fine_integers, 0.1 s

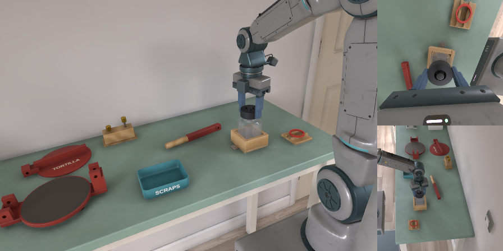R 432 1 124, 0 0 -100, -97 -24 0, 57. Camera -192 439 494, 83 -30 -48, -38 -92 -8
43191,62,12369,24732,-19319,25,5708

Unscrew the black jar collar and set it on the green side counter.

43264,65,12332,28762,-12509,322,4713
